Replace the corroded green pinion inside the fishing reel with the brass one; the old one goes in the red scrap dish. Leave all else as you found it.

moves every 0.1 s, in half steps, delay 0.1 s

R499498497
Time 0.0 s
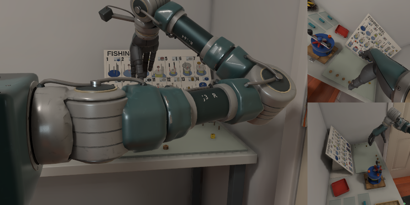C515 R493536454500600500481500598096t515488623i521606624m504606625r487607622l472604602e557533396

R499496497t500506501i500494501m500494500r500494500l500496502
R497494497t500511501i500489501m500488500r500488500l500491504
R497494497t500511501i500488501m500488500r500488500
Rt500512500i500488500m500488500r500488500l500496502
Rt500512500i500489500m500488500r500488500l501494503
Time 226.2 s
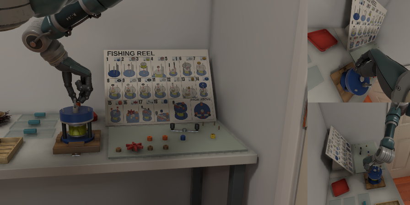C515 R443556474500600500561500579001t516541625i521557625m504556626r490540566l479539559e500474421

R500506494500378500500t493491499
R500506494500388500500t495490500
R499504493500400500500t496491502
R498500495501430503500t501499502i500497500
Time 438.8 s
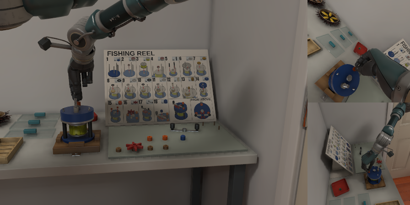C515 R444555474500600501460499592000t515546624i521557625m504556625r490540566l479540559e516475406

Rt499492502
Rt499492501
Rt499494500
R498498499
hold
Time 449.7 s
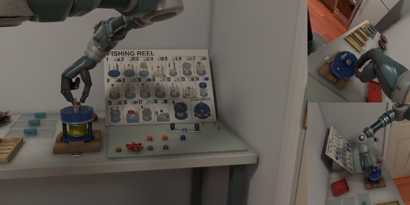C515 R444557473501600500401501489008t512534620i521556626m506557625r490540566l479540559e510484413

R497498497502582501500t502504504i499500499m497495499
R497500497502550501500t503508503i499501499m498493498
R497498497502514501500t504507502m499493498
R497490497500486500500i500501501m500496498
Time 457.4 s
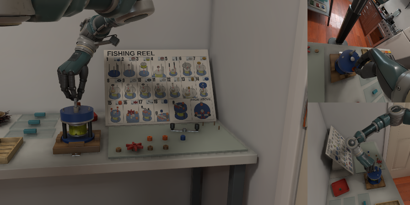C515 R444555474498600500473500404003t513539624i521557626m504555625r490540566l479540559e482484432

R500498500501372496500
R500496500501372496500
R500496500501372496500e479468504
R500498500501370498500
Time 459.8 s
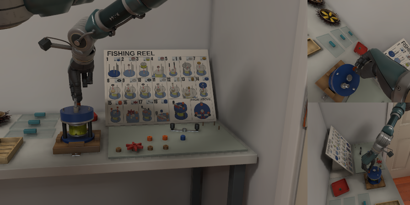C515 R444555474500600500460500592003t513539624i521557626m504555625r490540566l479540559e515473407

R497506497
R497514497500504500500e501516503
R497512497500522500500e503530503
R497506497500546500500t500499500e501544507
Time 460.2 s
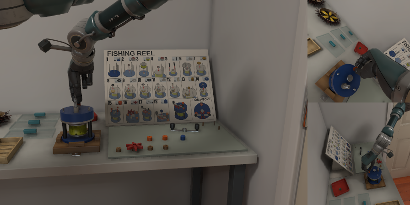C515 R443556474500600500462500592003t513539624i521557626m504555625r490540566l479540559e515475407

R496506499500580500500t501499500e486550524
R498506499500608500500t502497500m499500500
R497506501501624498500t503497500
R497504501501628498500t504496501m499501500
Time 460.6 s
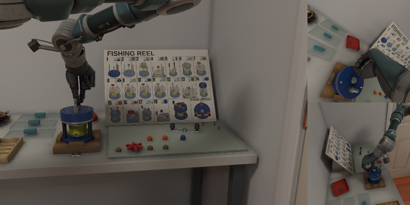C515 R444557474499600500520500598003t512539623i521557626m504555625r490540566l479540559e507482416

R498504499501628498500t504496502e405504570
R501502498501628498500t505497502m501500500
R501502498501628498500t506497503e413512551
R499504497501626498500t507498502
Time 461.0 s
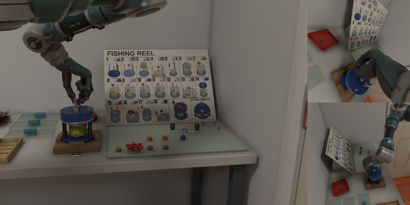C515 R444557475499600500588501547005t515537625i521557626m504556625r490540566l479540559e490484428

R500502496501626498500t504502501
R500502494501628498500t500504499m500498500
R500498496500628500500t496504498m499496500
R500498496500626500500t495505496m499495499
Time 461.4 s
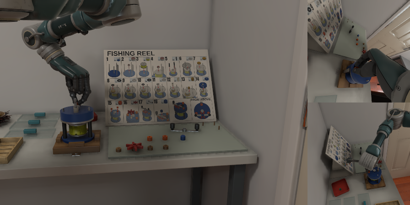C515 R444557475500600500592500461007t519536626i521557626m504558626r490540566l479540559e479490433

R498500495502626501500t496505495m500493497e474476511
R498500495502626501500t498506494i499499499m501493495
R500498496502626501500t498507496e513478499
R500502496501626503500t499502501i499498499m502496497
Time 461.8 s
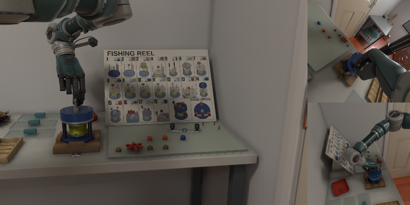C515 R444557474500600500528500404000t515541620i521558625m504552623r490540566l479540559e478488433

R500502496502626501500t499499504i499497499m502502500
R500502496502626501500t501497505m502504502
R500504496500626500500t502495504i500499500m501506503
R500506496500626500500t502490504i501501501m499505503
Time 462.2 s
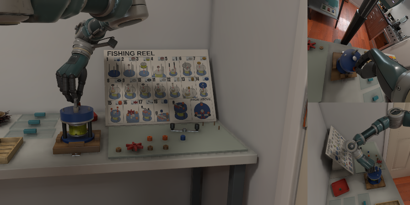C515 R443557474500600500444500417000t512542624i520555624m506555625r490540566l479540559e493488427

R500506494500626500500t503487503m498500501
R500508494502624501500t504485502i501501500m498497499
R500508494502614501500t504483500i500501500
R500508496502604501500t503483499
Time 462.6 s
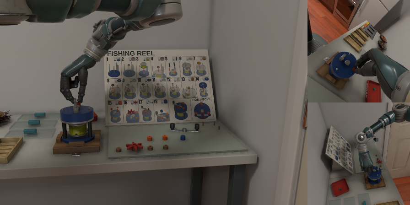C515 R444557474501600500401501489011t514531627i521556625m504556626r490540566l479540559e511487413

R495500496502582501500t500502497
R495498496504550501500t498512498m501499499
R497494497502514501500t498514499m501498499
R497484497500486500500t499510499
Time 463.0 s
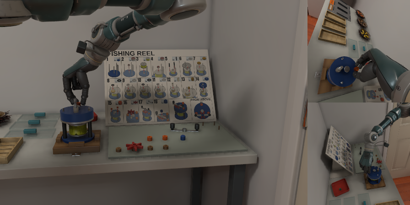C515 R443557474500600500407500537011t514531625i521557625m504556625r490540566l479540559e516484407

R499478497500458500500t500509499
R499484497501426498500t501508499
R499494497500402500500t500502500m499501501
R499500497500390500500t499498500e433518566
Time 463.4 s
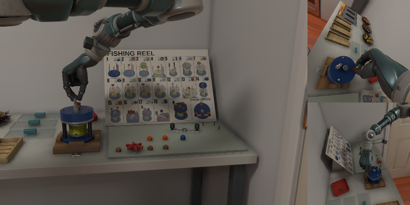C515 R444554474501600500400501502000t514541624i521557625m505555625r490540566l479540559e510486413

R499500497500384500500
R499498497500380500500
R499496497498378499500e398498567
R501496498499378497500
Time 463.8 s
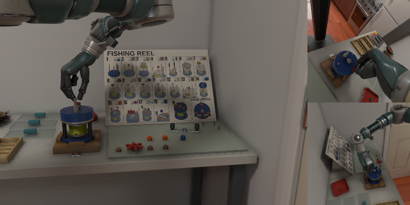C515 R444555474499600500430500429003t513538624i521557625m504555626r490540566l479540559e493488426

R500496500501378496500
R500502500501380496500
R500504500499390497500e438488520
R501502498499430497500
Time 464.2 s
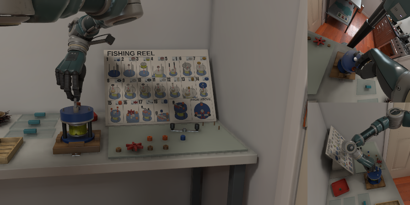C515 R444555474499600500506500400003t513538624i521557625m504555626r490540566l479540559e478486433

hold
R501498498
hold
hold
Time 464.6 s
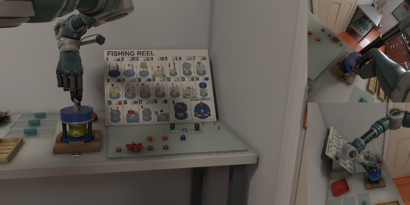C515 R444555474500600500527500404003t513538624i521557625m504555626r490540566l479540559e477485434

hold
hold
R499500497
R501508498
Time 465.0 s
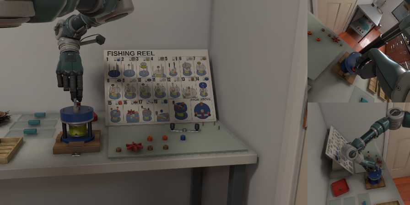C515 R444555474500600500527500404003t513538624i521557625m504555626r490540566l479540559e477485434

R501516498500502500500
R501512496500520500500
R500504496502544501500
R500504496502576501500t501500501m501500499
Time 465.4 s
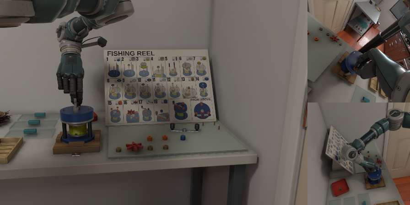C515 R444557474500600500513500401003t513538624i521557625m504556626r490540566l479540559e478487433

R498504495500600500500i500499500
R500502496500614500500t503500501
R500504496500618500500
R499504493500618500500t505500500i500499500
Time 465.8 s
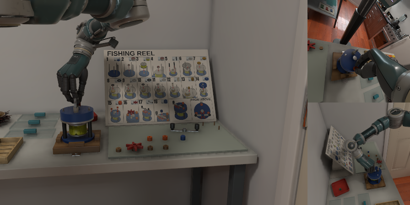C515 R444557474500600501452501412004t513538625i521557626m505556625r490540566l479540559e487489430

R496504494499616502500m499499501e590492443
R495504496501616503500
R495504496502616501500
R495504496500612500500t501503499i500501500
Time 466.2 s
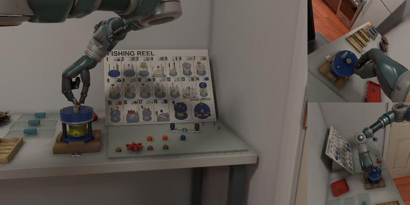C515 R444557474501600500401501483006t515535625i521556626m504556626r490540566l479540559e508486415

R495504496499604502500t502506498i500502500m501500499
R495502496501576503500t502508497i499503500m501499498
R495502496501542503500t503511497i499503500
R496494499502506501500t503512496m501497497
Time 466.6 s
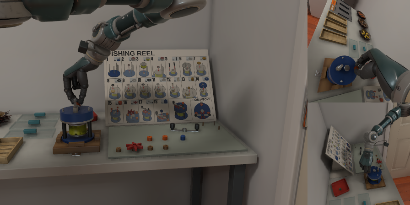C515 R444557474500600500407500536006t515537624i521559625m504557625r490540566l479540559e515483408

R496484499500480500500t503512497i500499500m500496498
R497484497500448500500t499495502i501498500m499499501
R498486495500420500500t497491503m499499502
R500496496500398500500t498493502m499501502
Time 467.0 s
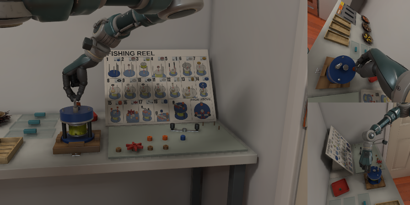C515 R444555474501600500400501505003t516539625i521558625m504555625r490540566l479540559e512485411

R499498497500386500500i500499500e426516567
R498498499498382499500t500501499
R500496500498380499500m501500499
R501498498499380497500
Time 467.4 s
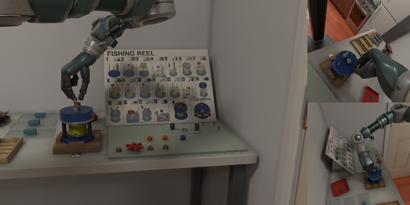C515 R444555474500600500427500431003t515538624i521557625m504555626r490540566l479540559e496487424

R501498498501378498500
R500498500501378498500e411492539
R500502500499380497500
R500502500500402496500
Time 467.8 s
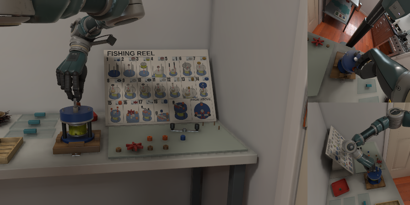C515 R444555474499600500503500400003t515538624i521557625m504555625r490540566l479540559e480486433

R501502498501444496500
hold
hold
hold
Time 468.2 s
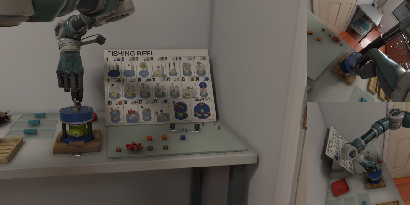C515 R444555474500600500527500404003t515538624i521557625m504555625r490540566l479540559e477486433

hold
hold
R499498497500500500500
hold
hold
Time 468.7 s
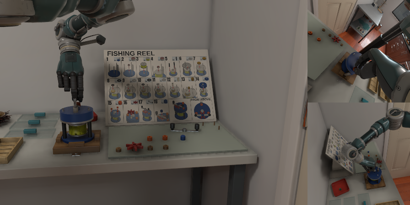C515 R444555474500600500527500404003t515538624i521557625m504555625r490540566l479540559e477486433

hold
R497508497
R498516495500504500500
R498514495500520500500
R499508497500544500500m499502502
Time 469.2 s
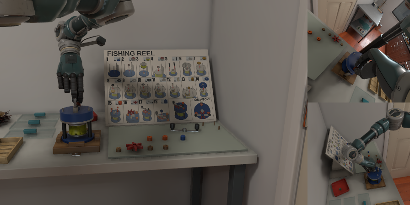C515 R444557474500600500525500403003t515538624i521557625m505554624r490540566l479540559e478487433

R497508497500576500500t500501500m499504503
R497508497502600501500m498505504
R497508497502614501500e570506472
R495508496500616500500t500501501m498506505
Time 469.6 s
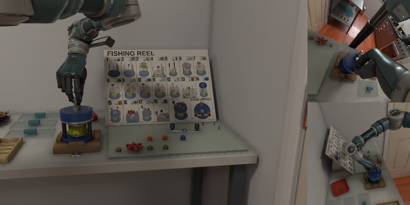C515 R445556473500600500471500404003t515538624i521557625m504554624r490540566l479540559e487488430

R494510498500618500500m499506505
R494510498502618501500m500508505
R498512499502618501500t500500499m501511505
R498512499500616500500t501500498m502513506
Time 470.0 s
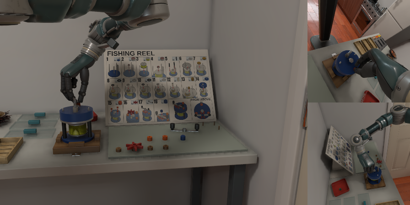C515 R444556473500600500411500455002t515538625i521557625m504554625r490540566l479540559e505487418

R498512499500610500500t501499497m501514506
R498512499500604500500t500499499m499514505
R496504499501576503500t500498502m498499499e531476465
R496502494501542503500t499498503m499491496
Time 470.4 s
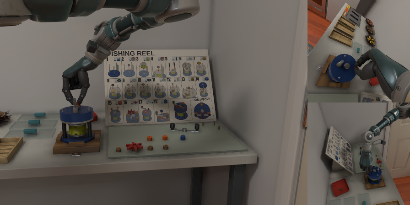C515 R444557474501600500404501527009t516538623i521557625m505568630r490540566l479540559e515483408

R498504495500516500500t499498503m500490496
Rm500494497
Rt501498502
R500508496500500500500t501498501
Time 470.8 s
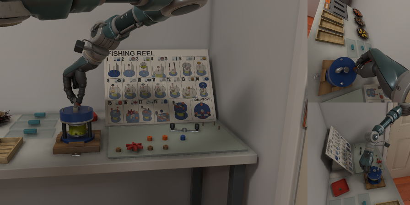C515 R443556474500600500408500538004t514538626i521557625m504557626r490540566l479540559e515482407

Rt501499499i501500500m501499500
Rt501493498i503504500m502505500
Rt501491497i502506500m502506500
Rt501490498
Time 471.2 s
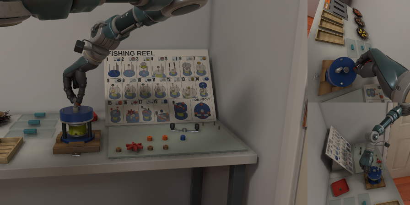C515 R444557474500600500408500538007t515537624i523559625m505559625r490540566l479540559e516482407

Rt501493499i500502500
R498494495t500499501
R498486495t500502502
R497484497500472500500e495516507
